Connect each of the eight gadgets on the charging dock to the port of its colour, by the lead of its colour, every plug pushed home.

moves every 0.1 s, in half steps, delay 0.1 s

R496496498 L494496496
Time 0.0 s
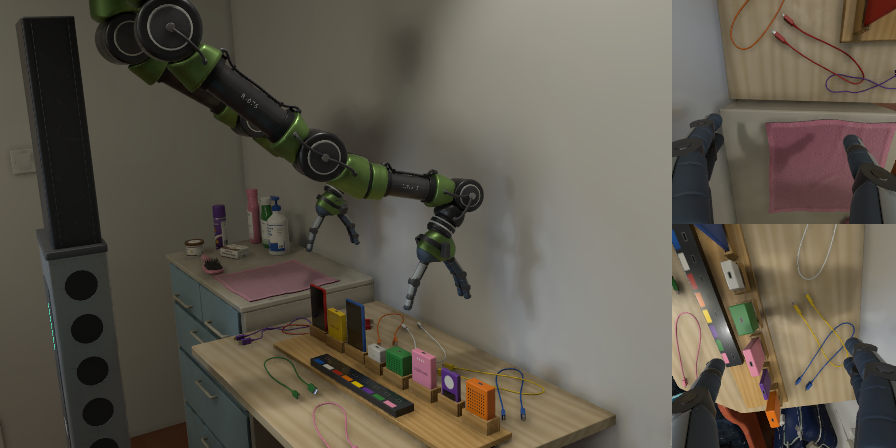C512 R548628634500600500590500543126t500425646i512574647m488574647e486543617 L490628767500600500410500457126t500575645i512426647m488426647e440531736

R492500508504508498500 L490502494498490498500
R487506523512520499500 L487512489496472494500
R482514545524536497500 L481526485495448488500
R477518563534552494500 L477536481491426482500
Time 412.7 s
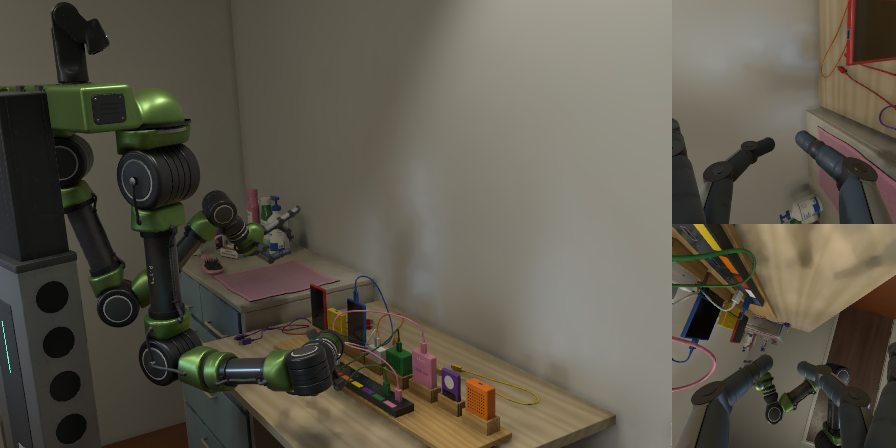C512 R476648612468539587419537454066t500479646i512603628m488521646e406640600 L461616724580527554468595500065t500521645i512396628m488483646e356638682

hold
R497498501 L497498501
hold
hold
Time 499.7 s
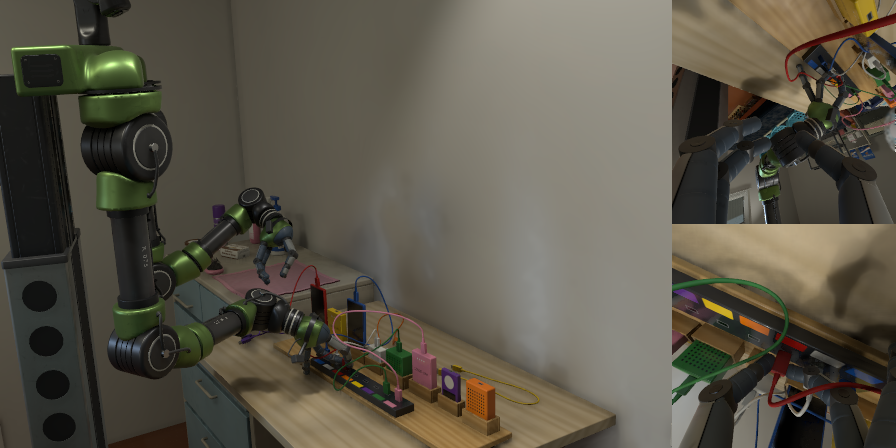C512 R494669642559578522427539556055t500483647i512603628m488507642e402623568 L455625683499572431590471469031t500521646i512467647m488479647e378623678

Rt500512494
R499498496t500518492
Rt500522491
Rt500526490
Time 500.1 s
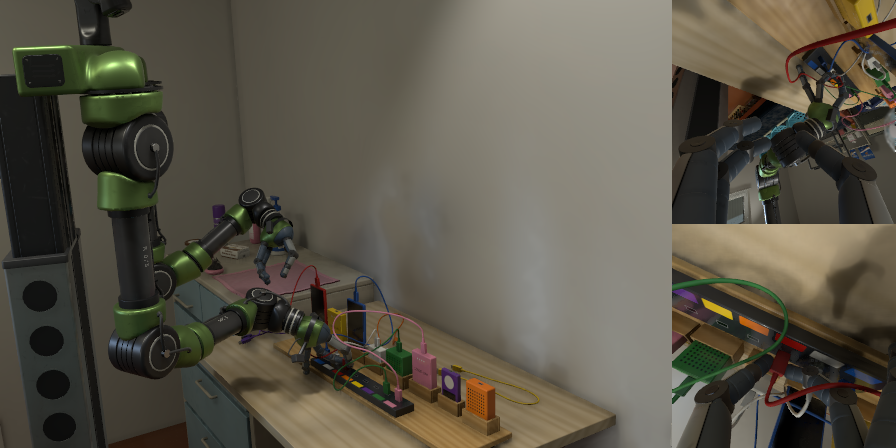C512 R493669642558578522427539556056t500481646i512603628m488506642e402623568 L455625683499572431590471469031t500521646i512467647m488479647e378623678

hold
hold
Rt500503500
Rt500504499
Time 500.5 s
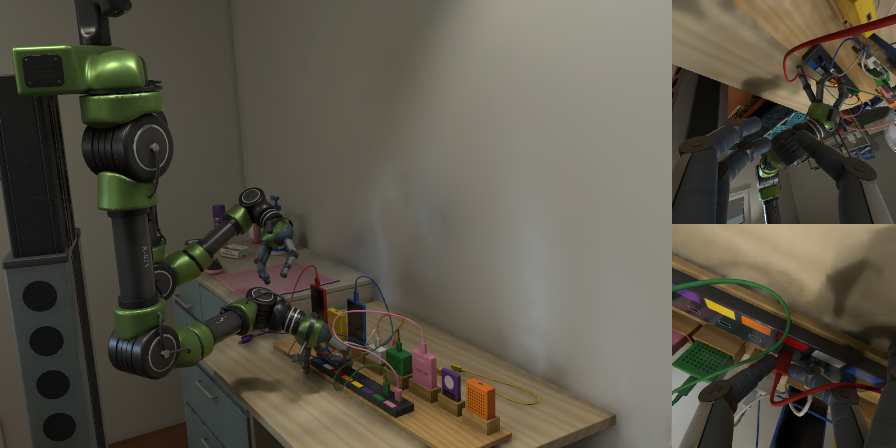C512 R494669642558578522427539556054t500484646i512603628m488509643e402623568 L456625683499572431590471469031t500521646i512467647m488479647e378623678

Rt500492499m500512500
Rt500491496m500510498
Rt500490495m500510498
Rt500496498m500509501
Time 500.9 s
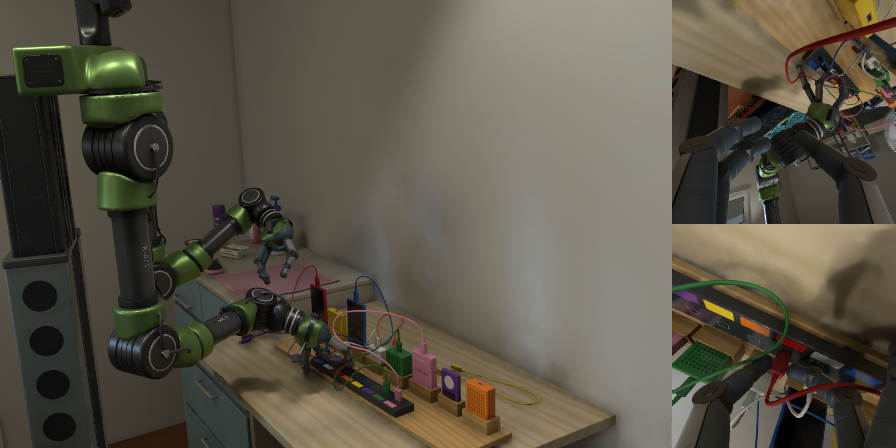C512 R494669642558579521427539556066t500475645i512603628m488514641e402623568 L455625683499572431590471469031t500521646i512467647m488479647e378623678

R498498500t500503501m500503504
Rt500507503m500498504
Rm500492503
Rm500490502
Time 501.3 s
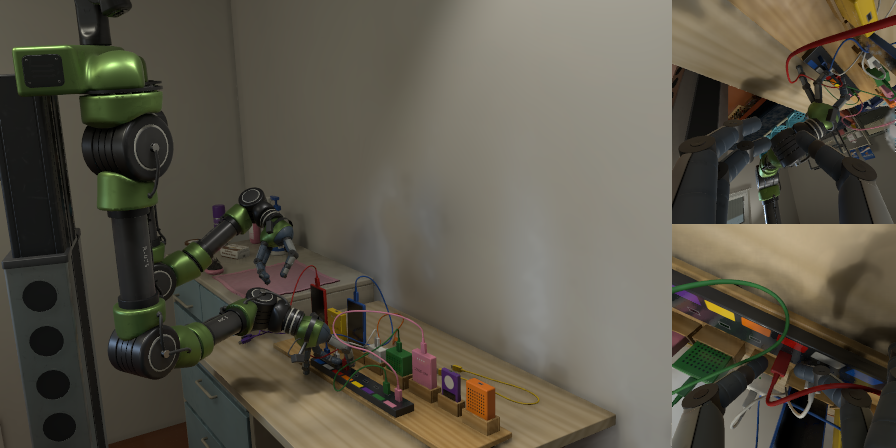C512 R493669642558579521427539556066t500477645i512603628m488516644e402623567 L455625683499572431590471469031t500521646i512467647m488479647e378623678

Rm500492502
Rm500500502
Rm500506501
Rm500511498
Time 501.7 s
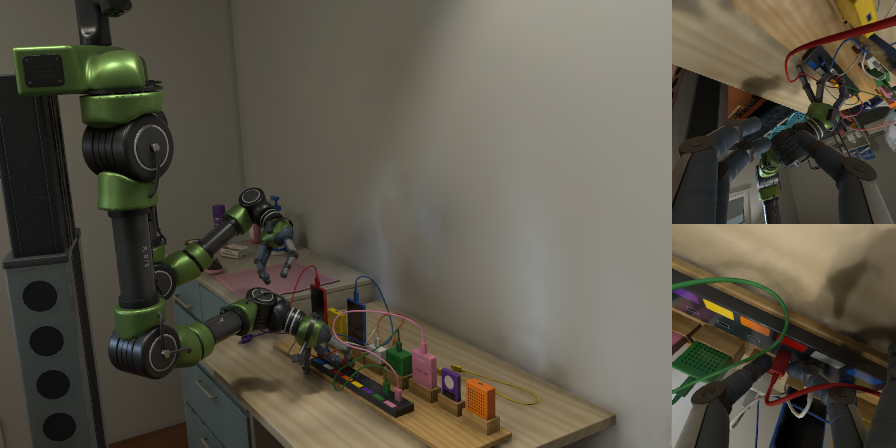C512 R493669642558579521427539556061t500478646i512603628m488510647e402623568 L456625683499572431590471469031t500521646i512467647m488479647e378623678

Rm500511498
Rm500511498
Rm500512499
R498498500m500510501
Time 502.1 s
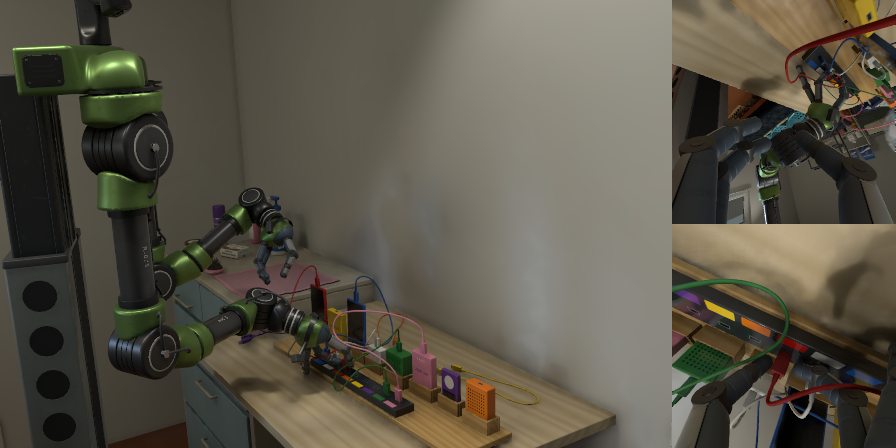C512 R493669642558579521427539556065t500479646i512603628m488518643e402623567 L455625683499572431590471469031t500521646i512467647m488479647e378623678

R491492497m500507504
R485484492m500498504
R478472489m500489503
R474462488m500489502
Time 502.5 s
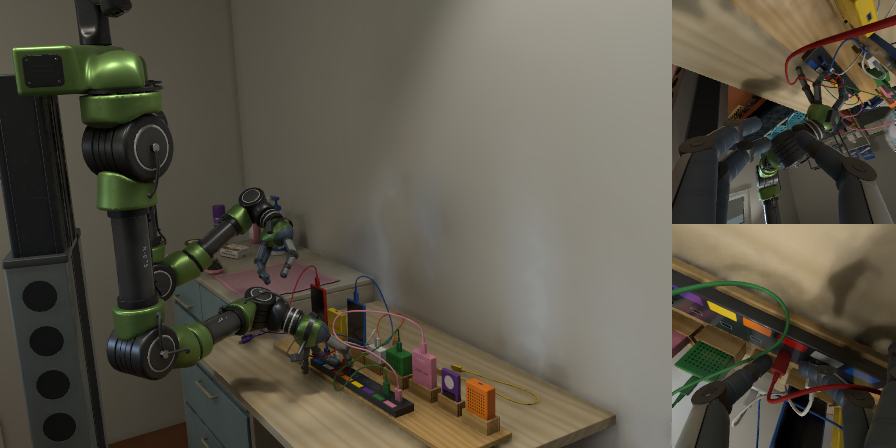C512 R492667641558578522427539556066t500479646i512603628m488521646e401623566 L456625683499572431590471469031t500521646i512467647m488479647e378623678

R474452490502498500500m500493500
R475446494502496500500m500500499
R476444502504490499500m500503499
R477444510506486499500
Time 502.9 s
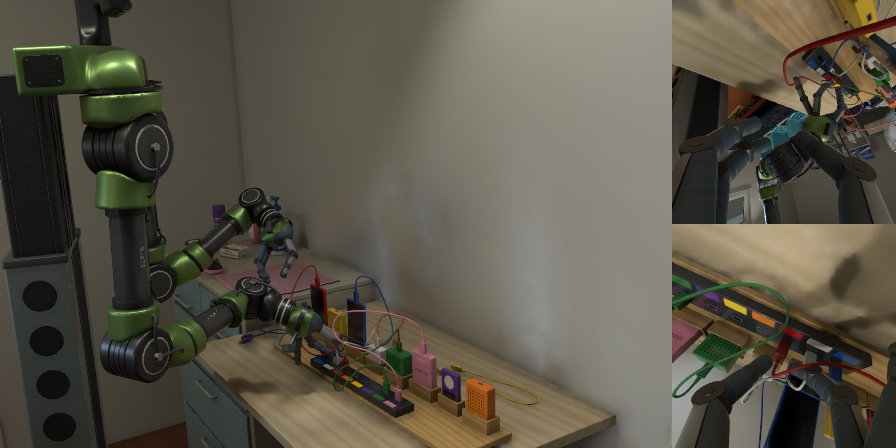C512 R488659640558578523426539555062t500479646i512603628m488513647e399623562 L455625683499572431590471469031t500521646i512467647m488479647e378623678

R480460515506484499500
R483480521506484499500
R488502524506486499500
R492514526506488499500
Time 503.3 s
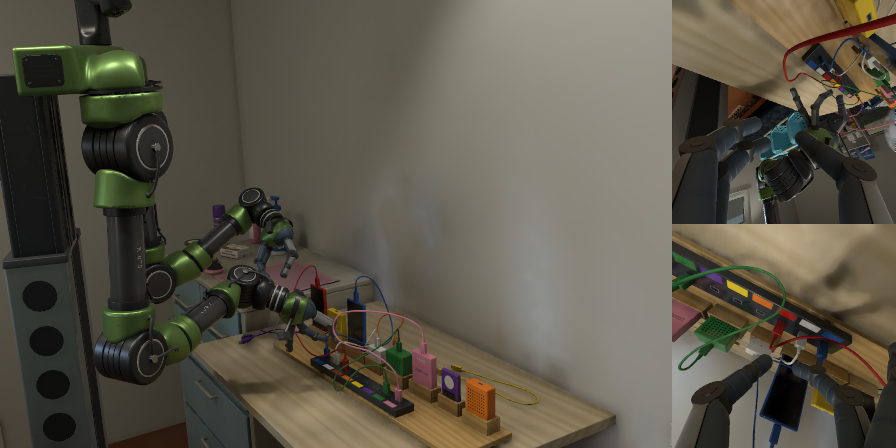C512 R485653643556577531421537549064t500479646i512603628m488516646e398622560 L455625683499572431590471469031t500521646i512467647m488479647e378623678

R495514517504492499500
R498508511
R498502502
hold
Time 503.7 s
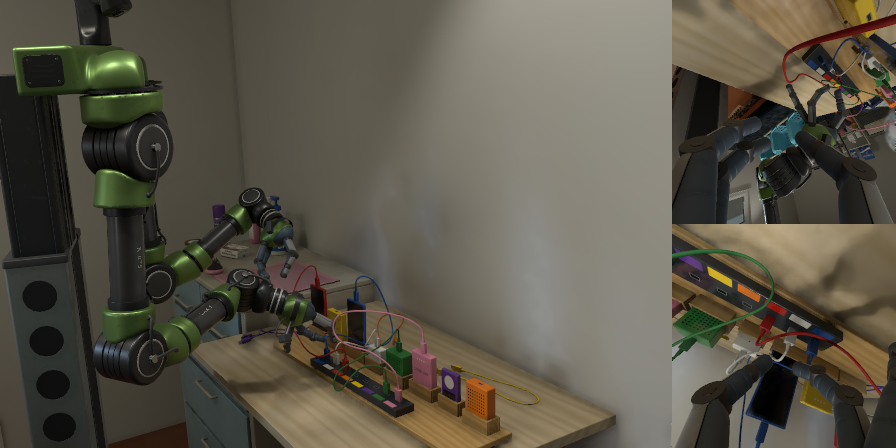C512 R484655646554576535419536547064t500479646i512603628m488516646e398622560 L456625683499572431590471469031t500521646i512467647m488479647e378623678

hold
R500504500
R503512504
R505518507
R506522509
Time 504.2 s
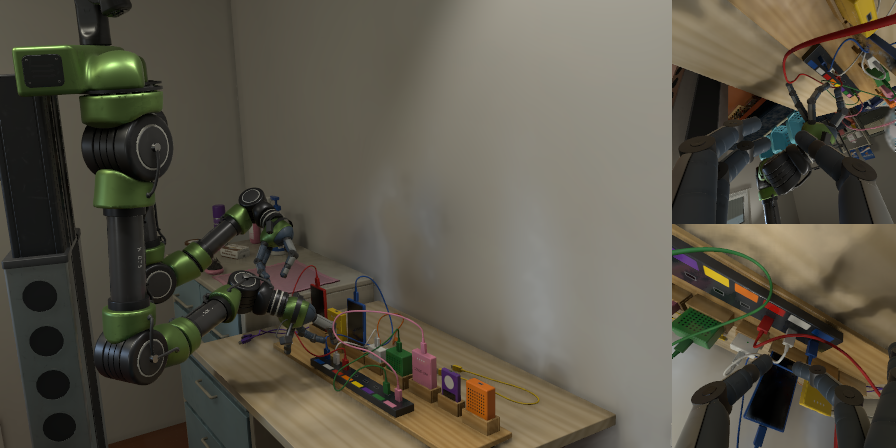C512 R485657647554576535419536546064t500479646i512603628m488516646e398622560 L455625683499572431590471469031t500521646i512467647m488479647e378623678

R506524509
R508526509
R510524509
R514522510
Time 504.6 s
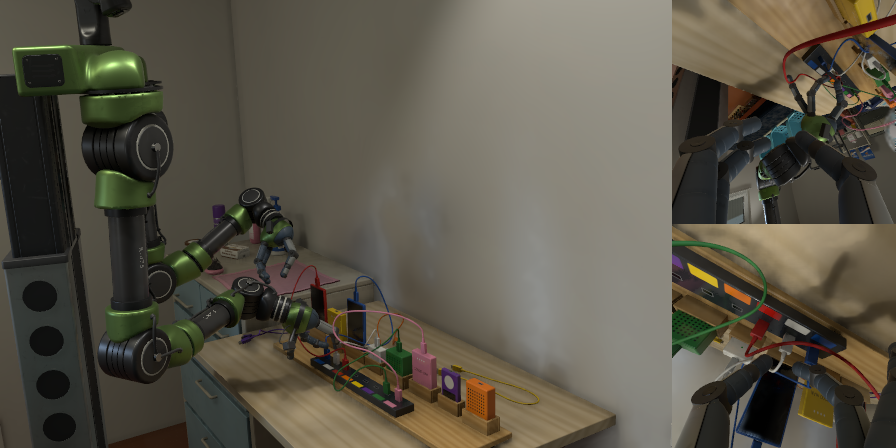C512 R486661649554576535419536546064t500479646i512603628m488516646e399623562 L456625683499572431590471469031t500521646i512467647m488479647e378623678

R514518510
R512514508
R507508505
hold
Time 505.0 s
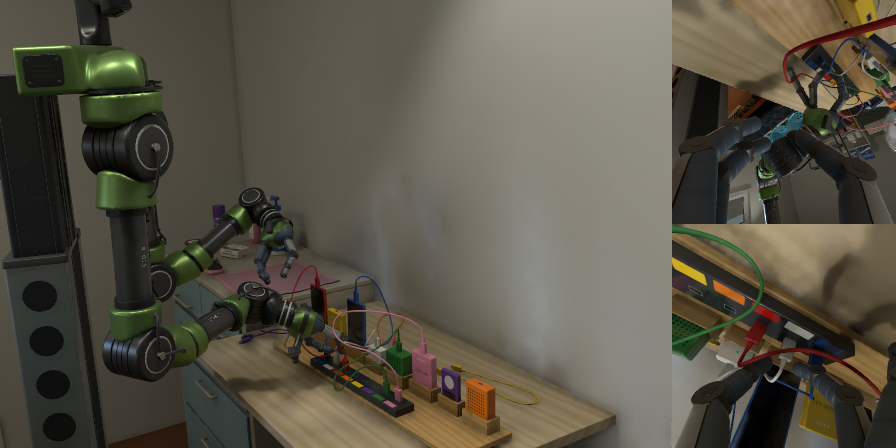C512 R489665650554576535419536546064t500479646i512603628m488516646e401623565 L456625683499572431590471469031t500521646i512467647m488479647e378623678

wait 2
Rt500510500m500490499
Rt500515498m500485495
hold
Rt500509498m500491496
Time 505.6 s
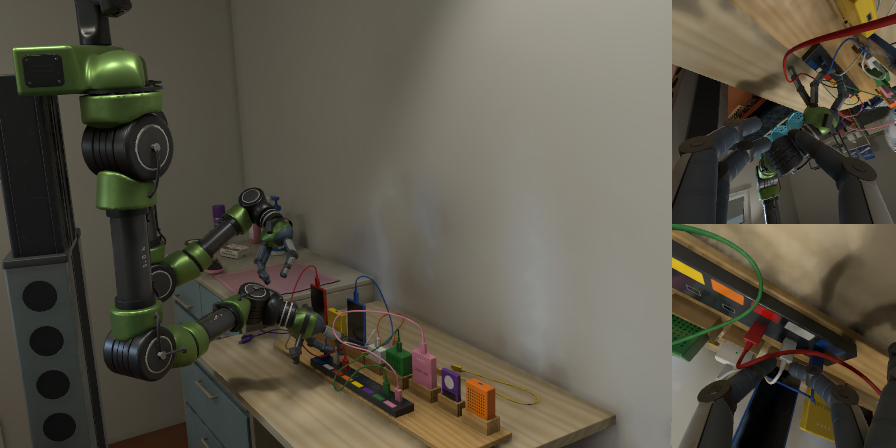C512 R489665651554576535419536546050t500488646i512603628m488508645e401623565 L455625683499572431590471469031t500521646i512467647m488479647e378623678

Rt500513497m500486493
Rt500517495m500481489
Rt500520492m500479488
Rt500522489
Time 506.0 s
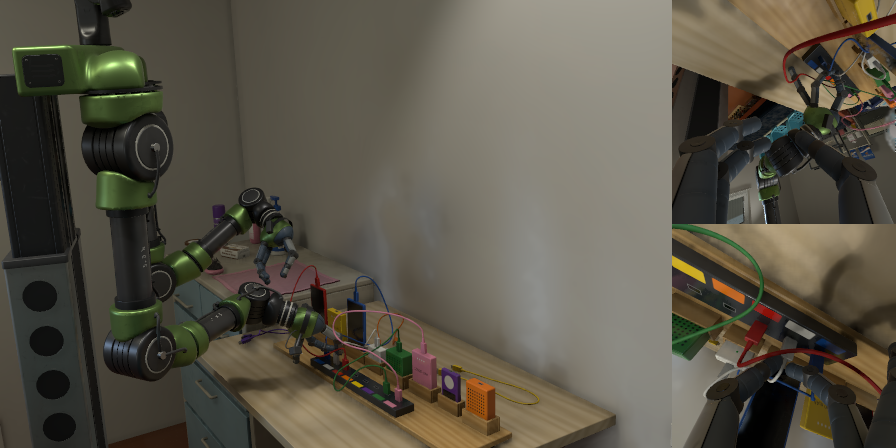C512 R489664651555576535419536546047t500491646i512603628m488508645e401623565 L455625683499572431590471469031t500521646i512467647m488479647e378623678

Rt500521487m500479487
Rt500521485
hold
hold
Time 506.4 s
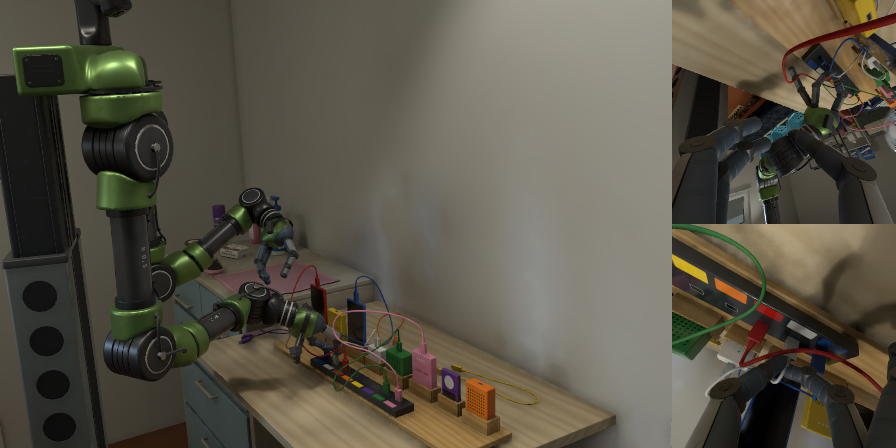C512 R489664650555576535420537547039t500497642i512603628m488503642e401623565 L456625683499572431590471469031t500521646i512467647m488479647e378623678

hold
hold
Rt500482506m500513507
Rt500471508m500512507
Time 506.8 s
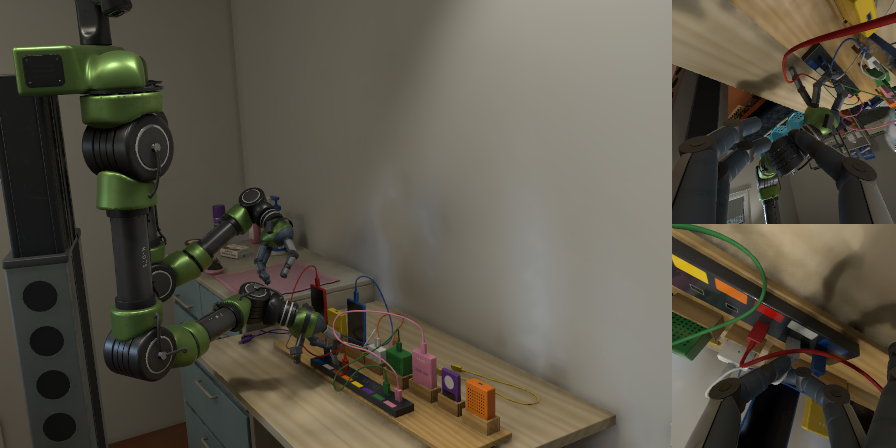C512 R489664650555576535420537547035t500499641i512603628m488498639e401623565 L456625683499572431590471469031t500521646i512467647m488479647e378623677

Rt500483506m500513507
Rt500494502m500513505
Rt500507499m500511504
Rm500513504
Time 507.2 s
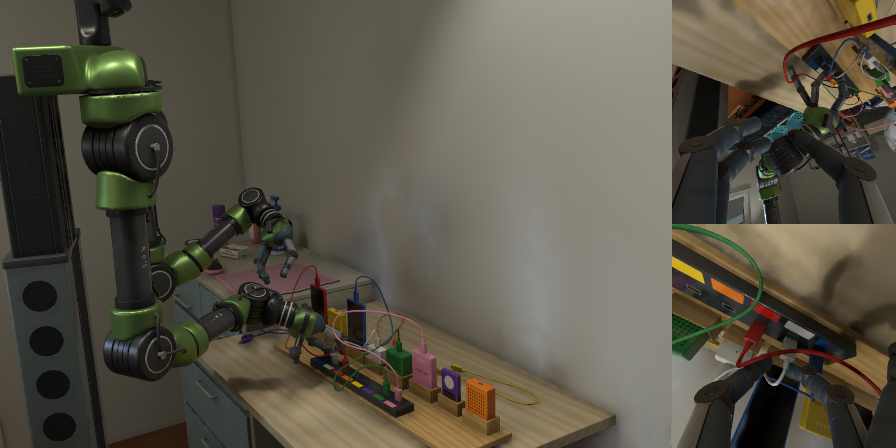C512 R489664651554576535419536546057t500481647i512603628m488508645e401623565 L455625683499572431590471469031t500521646i512467647m488479647e378623678

Rt500504499m500514504
Rm500507502
Rm500497499
Rt500501500m500493498
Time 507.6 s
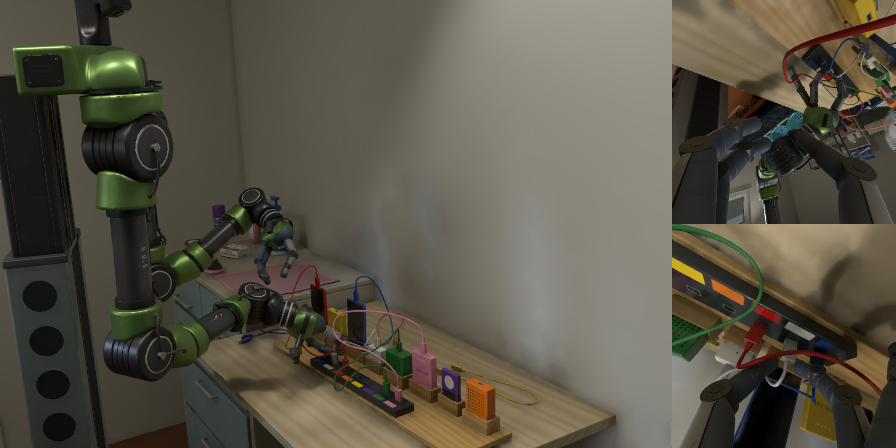C512 R489665650554576535419536546058t500486646i512603628m488518649e401623565 L456625683499572431590471469031t500521646i512467647m488479647e378623678

hold
hold
Rt500501500
Rt500502500m500497499
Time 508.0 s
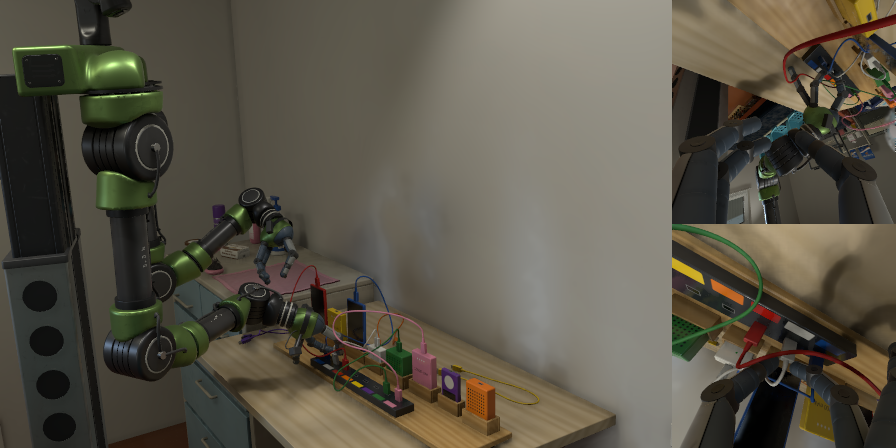C512 R489665651554576535419536546055t500486646i512603628m488513647e401623565 L455625683499572431590471469031t500521646i512467647m488479647e378623678

Rt500507499m500495499
Rt500509498m500493498
Rt500511497m500491498
Rt500510496m500490497
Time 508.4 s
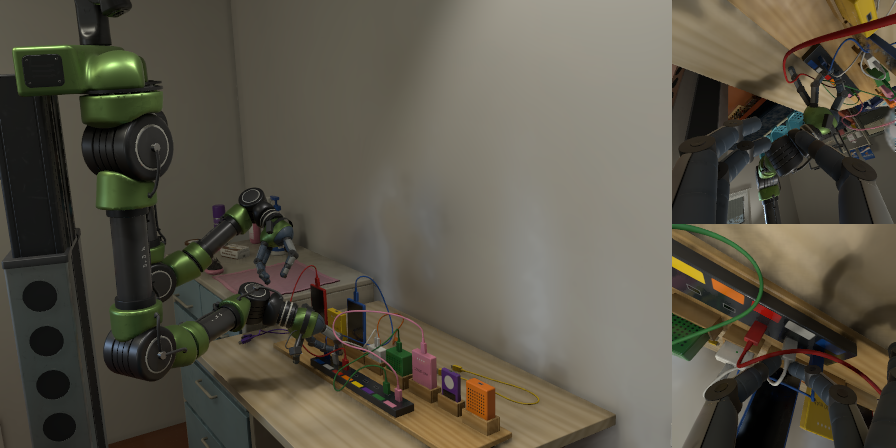C512 R489664651555576535419536547049t500490646i512603628m488509647e401623565 L455625683499572431590471469031t500521646i512467647m488479647e378623678

Rm500491497
Rt500506496m500495498
hold
hold
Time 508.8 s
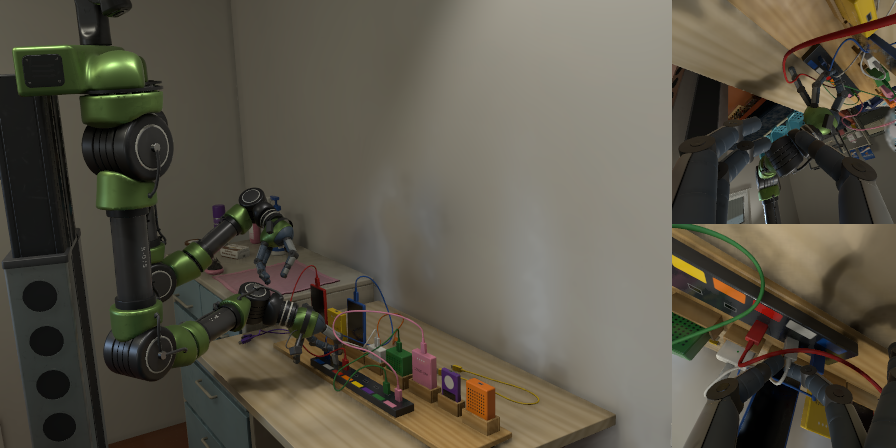C512 R489664650555576535419536547046t500492644i512603628m488507646e401623565 L456625683499572431590471469031t500521646i512467647m488479647e378623678

hold
Rt500495503m500506501
Rt500492504m500509502
Rt500489505m500511502
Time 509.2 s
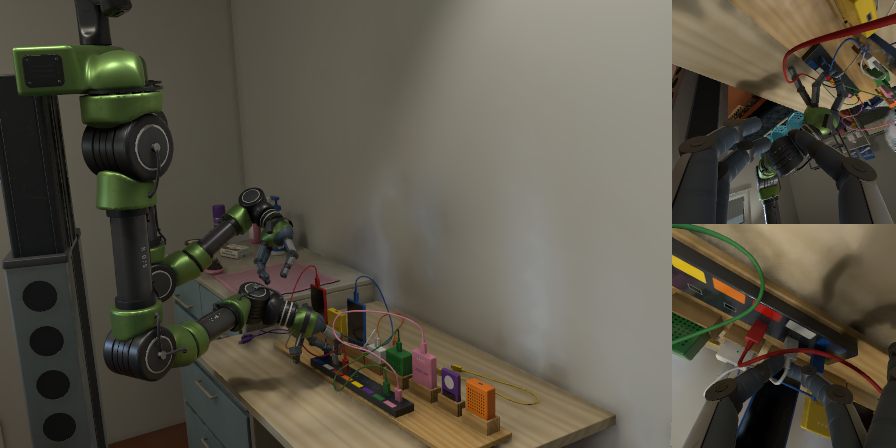C512 R489664651555576535419536547050t500489646i512603628m488509646e401623565 L455625683499572431590471469031t500521646i512467647m488479647e378623678

Rt500491503m500511502
Rt500499500m500507501
Rt500505498m500497500
R495498497t500507497m500491499
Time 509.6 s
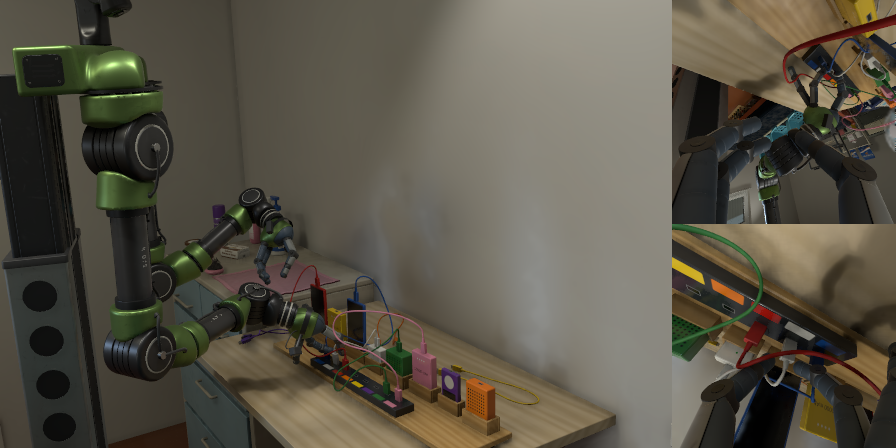C512 R489665650554576535419536546060t500483648i512603628m488517648e401623565 L456625683499572431590471469031t500521646i512467647m488479647e378623678

R493498493
Rt500503499
R495502493t500505498m500495499
R499504492t500506498
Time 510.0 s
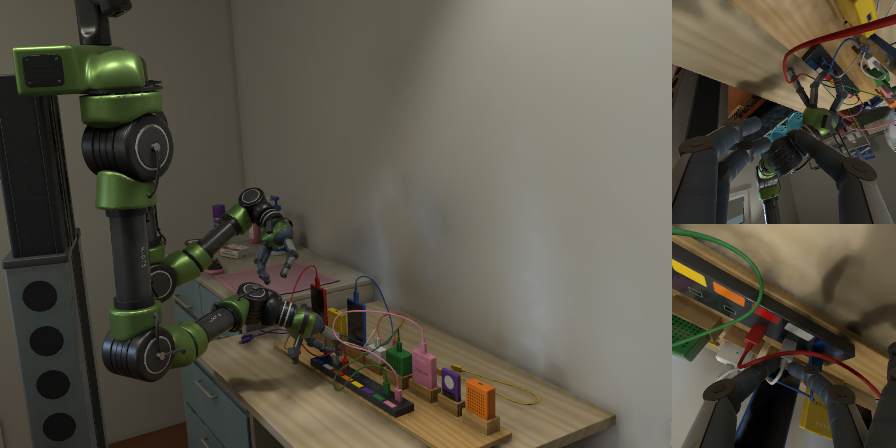C512 R488664650554576535419536547052t500488646i512603628m488510647e400623564 L455625683499572431590471469031t500521646i512467647m488479647e378623678

R499508494t500508497
R499510496t500508497
R497514496
R497516496t500508497
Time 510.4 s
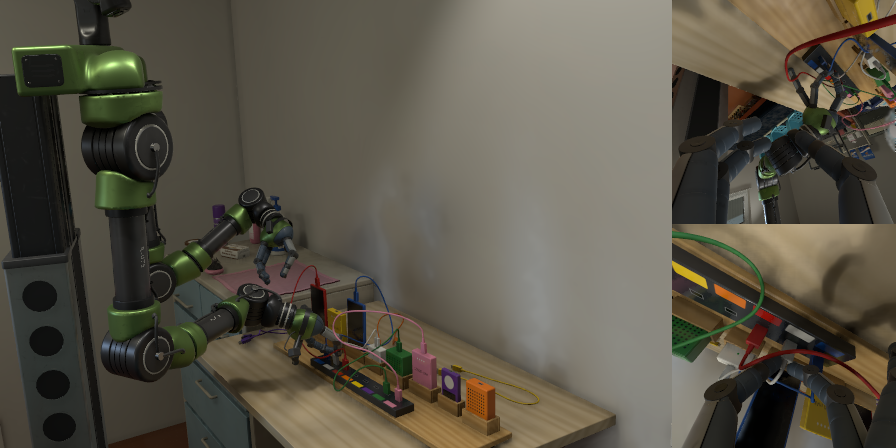C512 R488665649555576535419536547050t500489645i512603628m488510647e400623564 L455625683499572431590471469031t500521646i512467647m488479647e378623678

R497516496
hold
Rt500499500
hold
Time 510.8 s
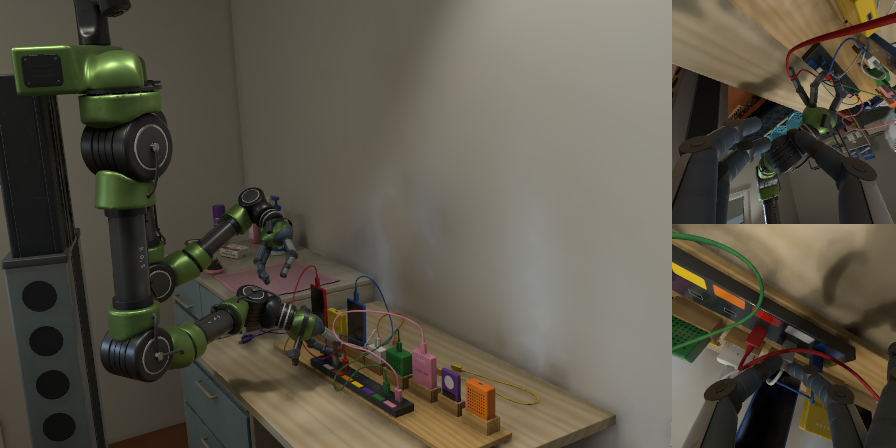C512 R488665649555575536420537547050t500489645i512603628m488509647e400623564 L455625683499572431590471469031t500521646i512467647m488479647e378623678

Rt500501500
Rt500504500
R499512496t500507499
Rt500510498
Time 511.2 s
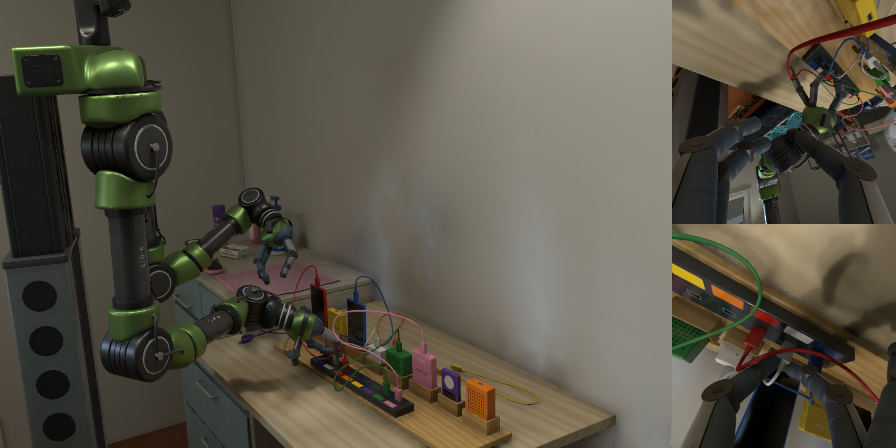C512 R488665650555575536420537547052t500487646i512603628m488508647e400623564 L455625683499572431590471469031t500521646i512467647m488479647e378623678

hold
Lt500501500i500479500
Li500479501
Li500474498
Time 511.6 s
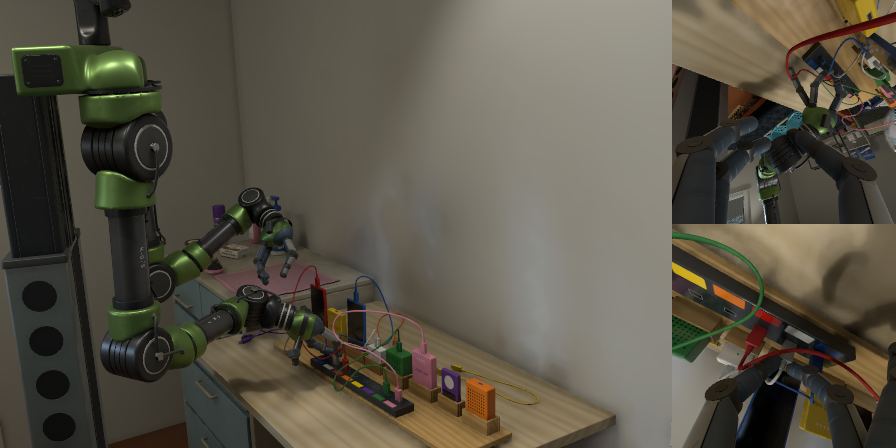C512 R488665649555575535420537547050t500488647i512603628m488509647e400623564 L455625683499572431590471469039t500521646i512453648m488479647e378623678

Lt500501500i500474495
Li500475493
Li500477492
Li500483493
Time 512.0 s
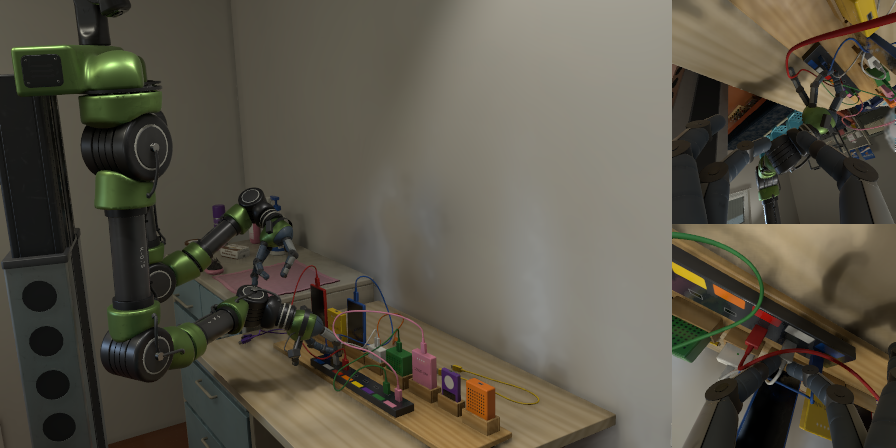C512 R488665649555575535420537547050t500488647i512603628m488509647e400623564 L455625683499572431590471469054t500522646i512424642m488479647e378623678

Li500487495
Li500491496
Li500492497
Li500493497
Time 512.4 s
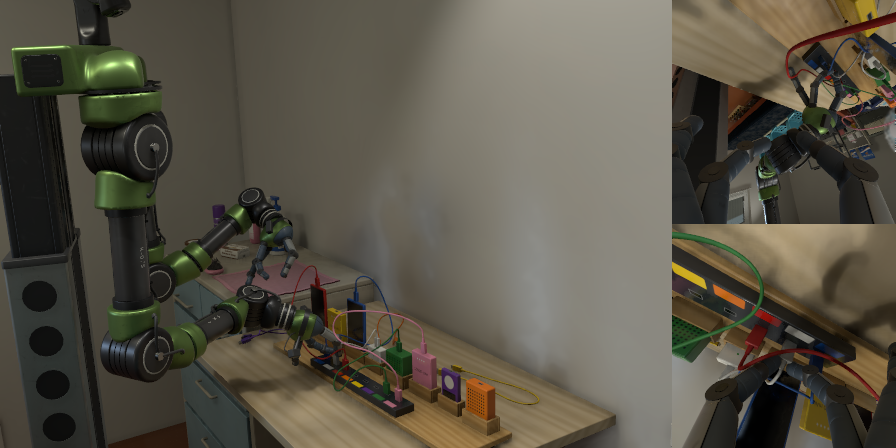C512 R488665649555575535420537547050t500488647i512603628m488509647e400623564 L455625683499572431590471469061t500522646i512411637m488479647e378623678

Li500493497
Li500493495
Li500492494
L500496502500500498500
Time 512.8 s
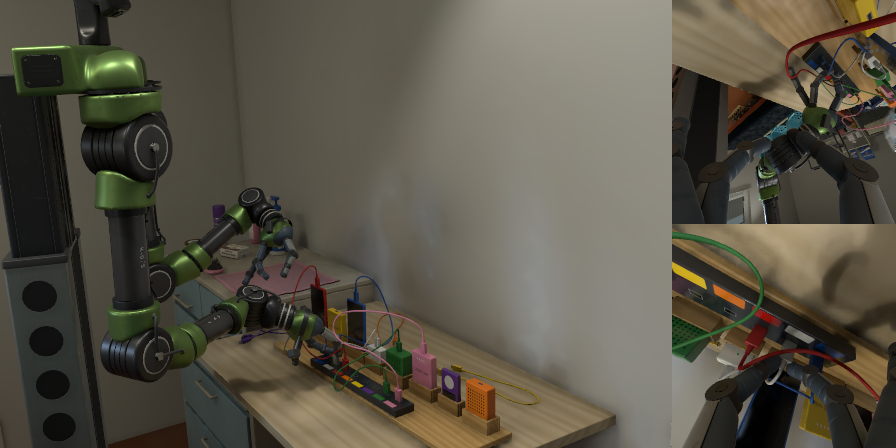C512 R488665649555575535420537547050t500488647i512603628m488509647e400623564 L455625683499572431590471469066t500522646i512400631m488479647e378623678

R497506496 L499474516497500496500
R497498496 L500446535492496489500
R493488495 L510408545481490473500
R488476492 L522382547472480452500
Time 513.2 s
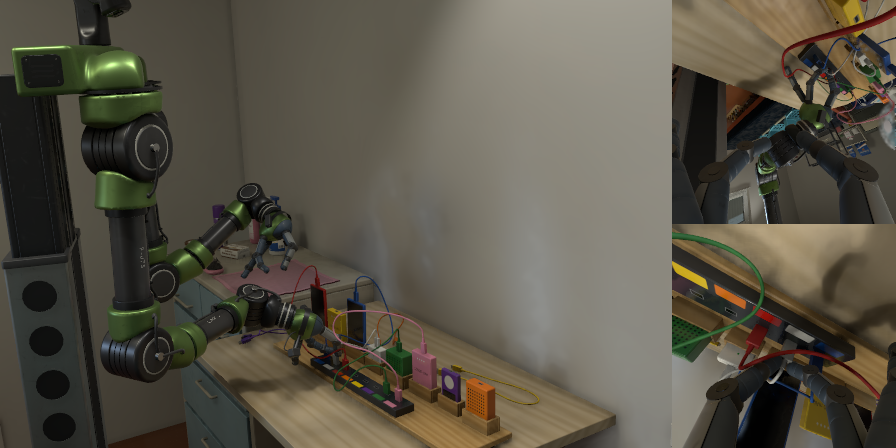C512 R488665649555576535419537547049t500490646i512603628m488510648e400623564 L456619686503570429590466471068t500522646i512397628m488479647e379623679

R482462487t500498499 L539370542465470435500
R475448484t500494499 L554370542465460425500
R470442481t500494500 L567384548469450424500
R470442481t500498501 L579400560474440429500
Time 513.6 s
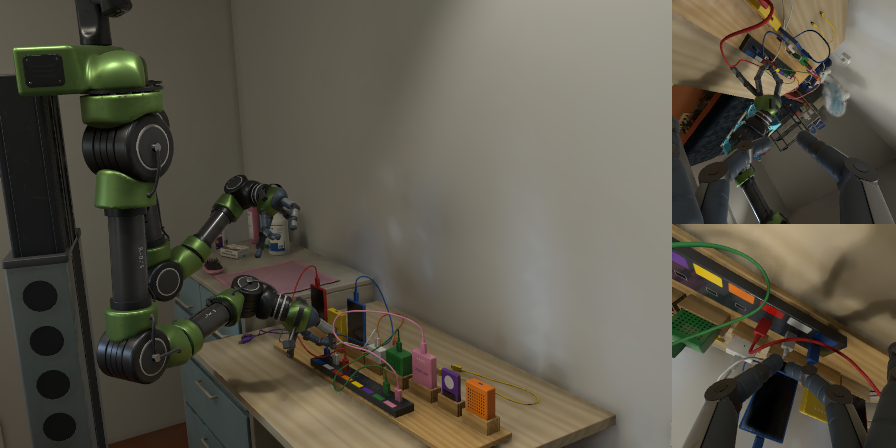C512 R485658647554576535419536546049t500489645i512603628m488507647e399623561 L464597694539548421573432495068t500522646i512397628m488479647e381623681

R475448482t500501501 L586422575479430437500
R479456485 L588444589485420448500
R484466489t500501500 L584470600491412461500
R487474492 L576494603498406474500
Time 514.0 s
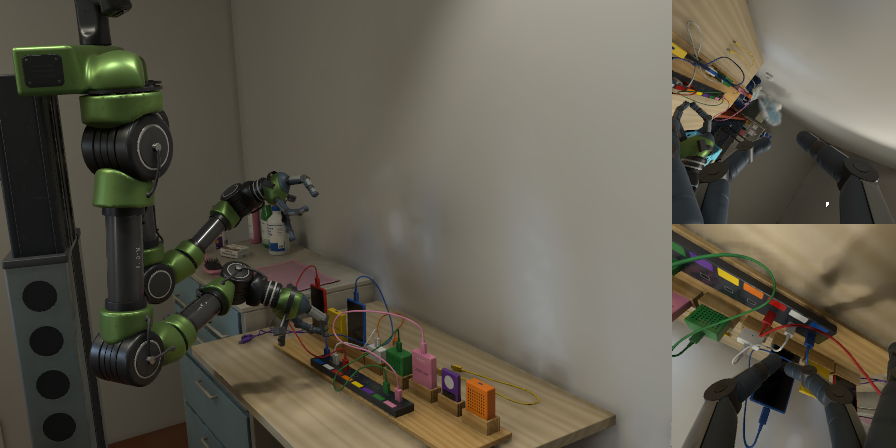C512 R481649644554576535419536546049t500489646i512603628m488507647e397622557 L482583710583516447536412530068t500522646i512397628m488479647e376623675

L560522602504402489500
L542540594507402503500
R498498498 L520546570506422511500
L503540542504448513500
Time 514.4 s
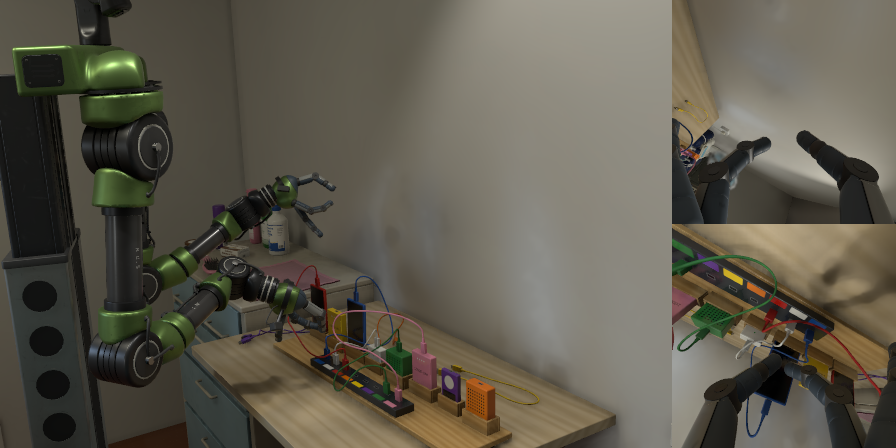C512 R480647644554576535419536546049t500489646i512603628m488507647e397622556 L491586726599513493515410540068t500522646i512397628m488479647e370623671

L496530523502466512500
L493526517502474510500
L492524515502476510500
L492524515502478510500
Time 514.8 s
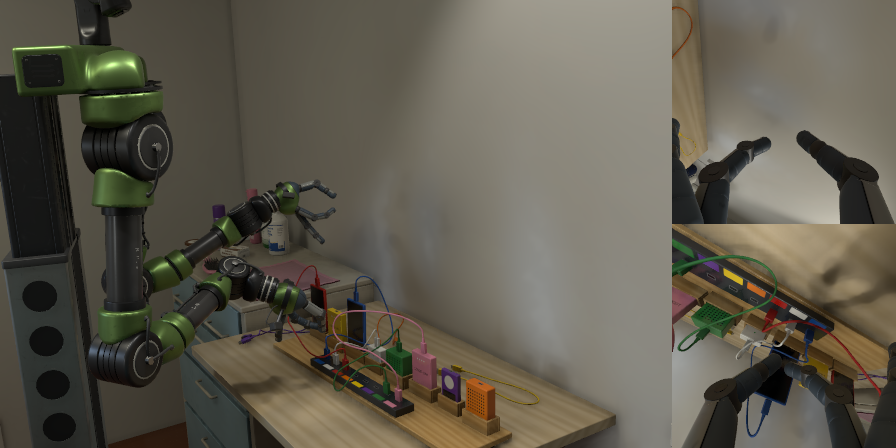C512 R480647644554576535419536546049t500489646i512603628m488507647e397622556 L490592731597521516512410542068t500522646i512397628m488479647e365622669

L494520513502478510500
L490526516502474512500
L473550521498460527500
L450580527495446541500
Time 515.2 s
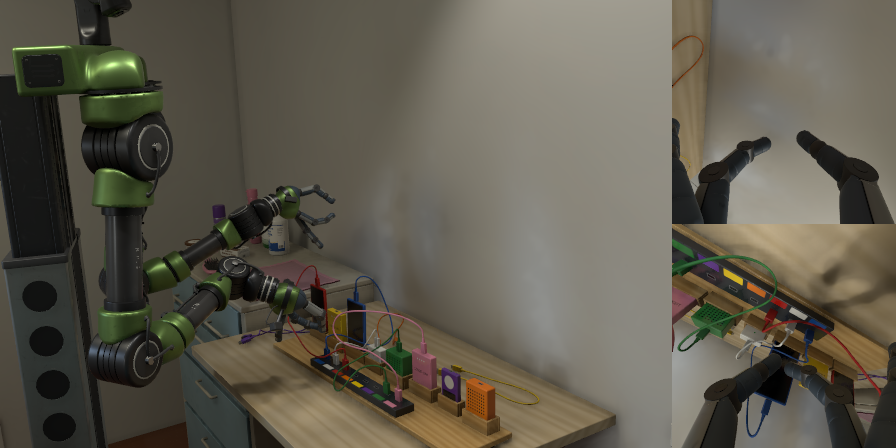C512 R480647644554576535419536546049t500489646i512603628m488507647e397622556 L488597735591527531512411543068t500522646i512397628m488479647e363622670

L426606520489440555500
L411618513484442561500
L401616500478448562500
L395616491470454562500
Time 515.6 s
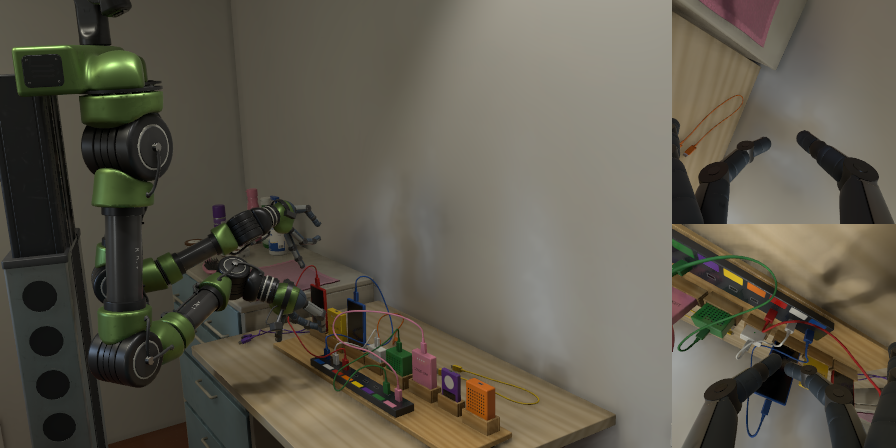C512 R480647644554576535419536546049t500489646i512603628m488507647e397622556 L476614739566553553522419554068t500522646i512397628m488479647e358621670

L391614482464460561500
L392610473459466560500
L390606464455470558500
L389604456451472557500
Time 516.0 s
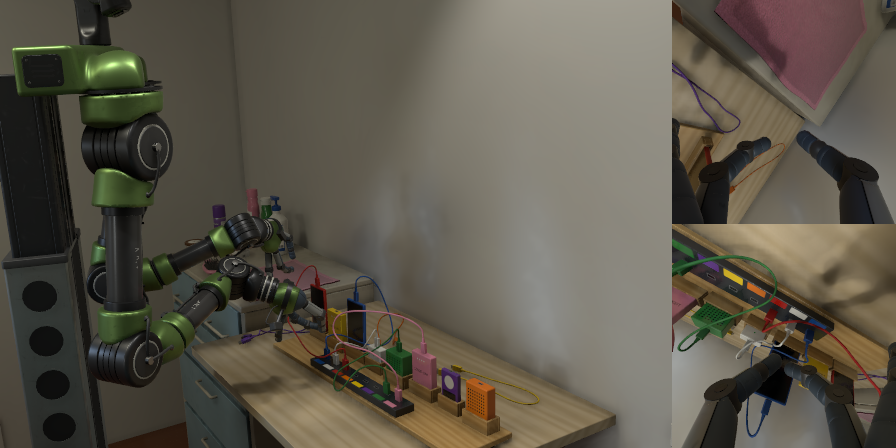C512 R480647644554576535419536546049t500489646i512603628m488507647e397622556 L455637735526584547533446578068t500522646i512397628m488479647e354620671

L390600447444474556500
L393594441440476553500
L403586441437478547500
L416578445440478540500
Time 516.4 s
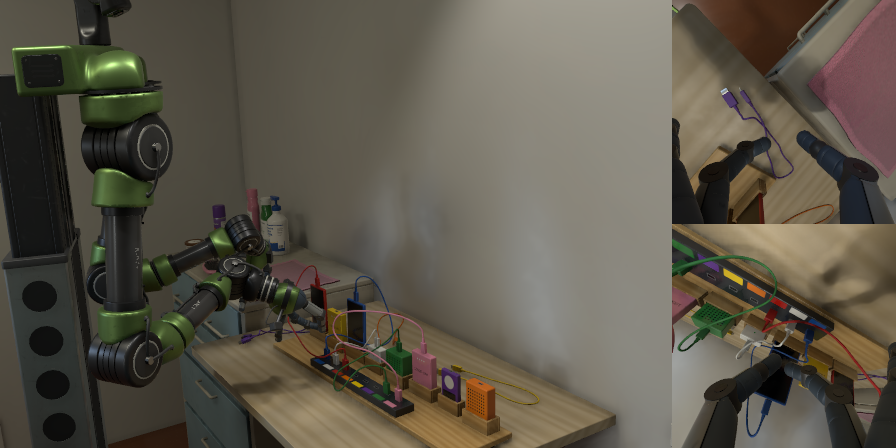C512 R480647644554576535419536546049t500489646i512603628m488507647e397622556 L436654724492598518532486594068t500522646i512397628m488479647e355620670

L439566462454482528500
L462552476468486517500
L482532489
hold
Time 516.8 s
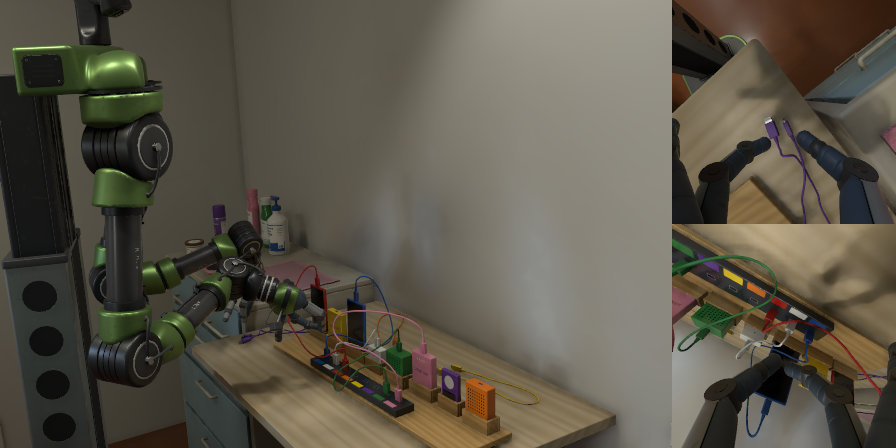C512 R480647644554576535419536546049t500489646i512603628m488507647e397622556 L427664719478597494524511597068t500522646i512397628m488479647e358620669

hold
hold
L485514505
L471528509
L462540513
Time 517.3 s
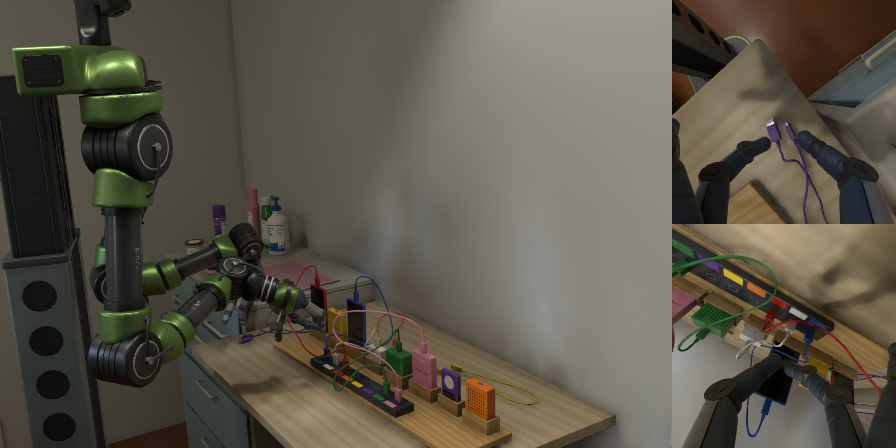C512 R480647644554576535419536546049t500489646i512603628m488507647e397622556 L426666719478597494523512597068t500522646i512397628m488479647e356620667

L464540512500498500500
L475540508
L485538505
L487540504t500503500
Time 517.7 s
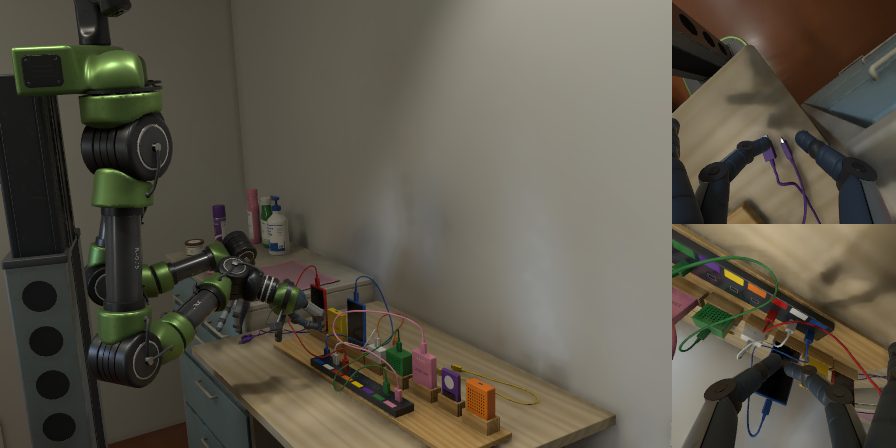C512 R480647643554576535419536547049t500489646i512603628m488507647e397622556 L422671720479598496524509597066t500521645i512397628m488479647e354619665

L491536506t500505500
L501520504t500507500
L510512496t500509500
L517506493t500510501
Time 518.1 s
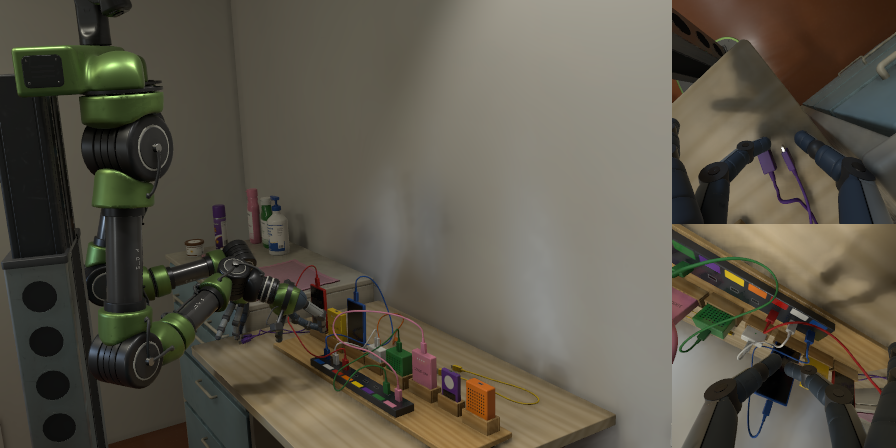C512 R480647643554576535419536547049t500489646i512603628m488507647e397622556 L422676719477597497525509596066t500521645i512397628m488479647e353619665

L521504494t500508501
L520502497t500503501
L516504499t500497501
Lt500491501
